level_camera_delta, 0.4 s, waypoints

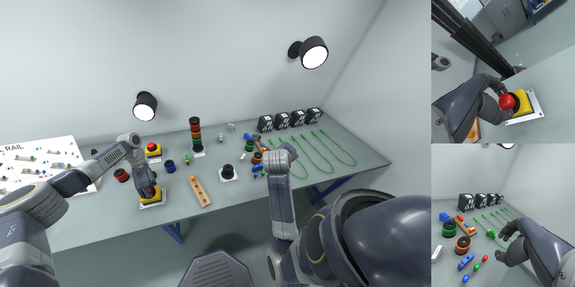R 271 505 393, 7 94 34, 78 -26 57, 28, tips 15 26 124, 24 68 125, 7 69 125, -10 40 66, -21 39 59. L -309 623 288, 1 100 0, -43 0 90, 38, tips 17 -19 125, 24 -72 125, 6 -72 125, -10 -43 56, -22 -41 51. Base. Camera 1517, 0 73 68, 100 0 0

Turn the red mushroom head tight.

R500500500500500500499t500500500i500500499m500499499r500500500l500500500 L507438474512500504533t499515500i500483500m500482500r500502505l501503505 B500500500
